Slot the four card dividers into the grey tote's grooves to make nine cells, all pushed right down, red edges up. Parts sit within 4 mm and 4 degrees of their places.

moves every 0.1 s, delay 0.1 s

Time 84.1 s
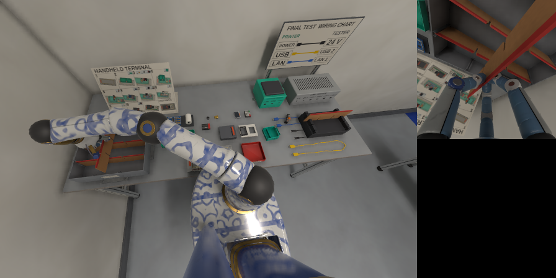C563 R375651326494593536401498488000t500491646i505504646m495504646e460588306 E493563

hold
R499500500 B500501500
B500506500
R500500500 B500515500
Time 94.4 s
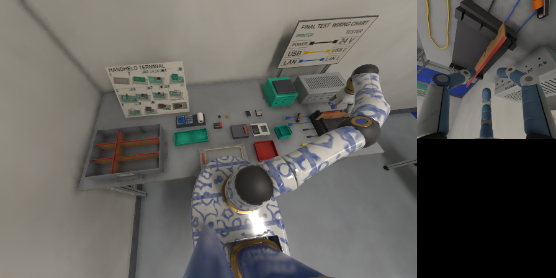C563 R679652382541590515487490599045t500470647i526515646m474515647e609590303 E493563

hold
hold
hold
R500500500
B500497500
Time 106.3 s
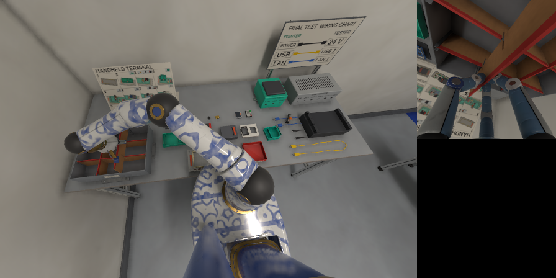C563 R386663328489590543401494488000t500490646i505503645m495503646e469579315 E493563

hold
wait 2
R500505500
R500512500
R500519500e498512503
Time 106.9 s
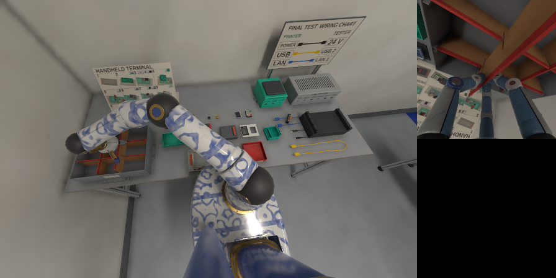C563 R386664328489590543401494488000t500490646i505503645m495503646e469580315 E493563

R501522500
R501523500
R500521499
R500516499
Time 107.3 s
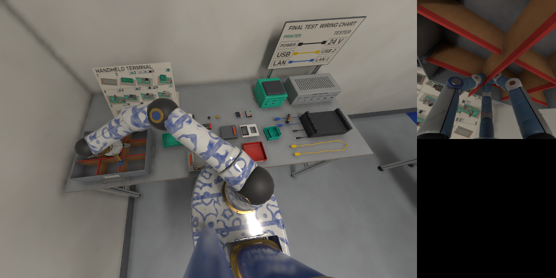C563 R386674328489590543401494489000t500490646i505503645m495503646e467586316 E493563

R500511500
R500507500
R500504500
hold
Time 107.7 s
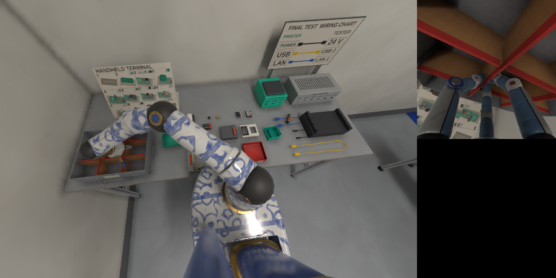C563 R386678328489590543401494488000t500490645i505503645m495503646e466588316 E493563

hold
R500501500t500513493i484491489m517490488
R500500500t500500501i499500500m501500500
R500499500t500499500i501500500m499500500
R501498500t500499499i501500499m499500499
R501495500t500499499i501500499m499500499
R500491500t500498499i501501499m498501499
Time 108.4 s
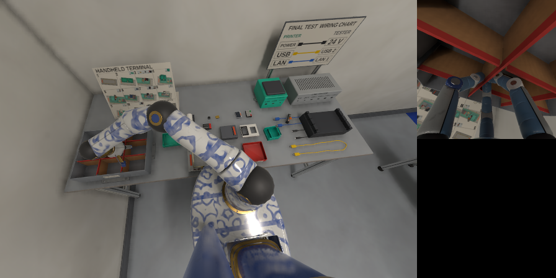C563 R386677328489590543401494488004t500487646i507504646m493505646e466587316 E493563

R500484500t500491500i508505500m490505500
R500477500t500483500i513508501m485508501
R501468500t500483501i517509501m483509501e507485502
R503461499t500491501i512507501
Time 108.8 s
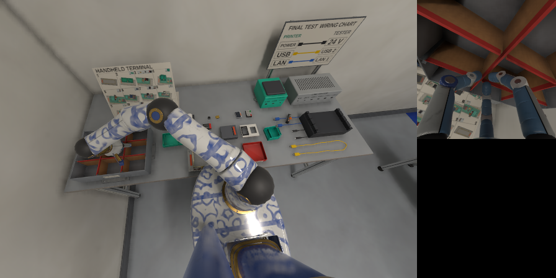C563 R386669328489590543401493488027t500475646i516509646m483510646e468582316 E493563

R511458498
R520458495t500501500i503502500
R529463493
R535468492e530467507
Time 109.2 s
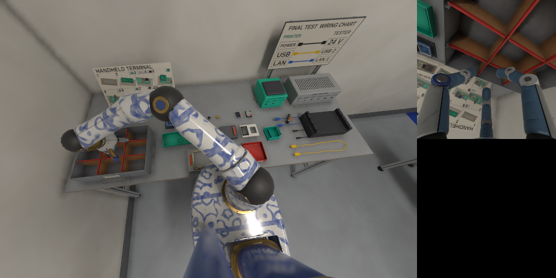C563 R390654327489589543401493488044t500469647i525515647m474515647e474572317 E493563

R536476492
R532482493
R526487494
R519491495
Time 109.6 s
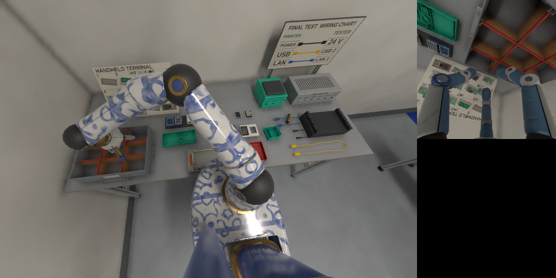C563 R404643324488589543401493488044t500470647i526515646m474515647e486559318 E493563

R511496497
R504499499
hold
hold
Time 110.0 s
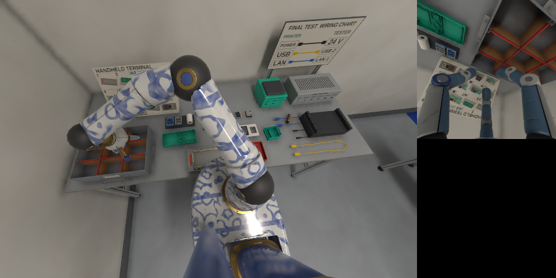C563 R410641323489590543401493488044t500470647i526515646m474515647e490555318 E493563

hold
hold
hold
hold
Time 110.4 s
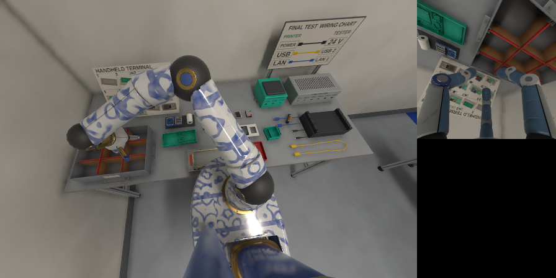C563 R410641323489590543401494489044t500470647i526515646m474515647e490555318 E493563

hold
hold
hold
hold
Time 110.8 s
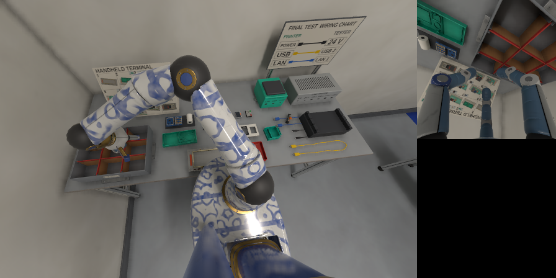C563 R410641323489590543401494489044t500470647i526515646m474515647e490555318 E493563

done
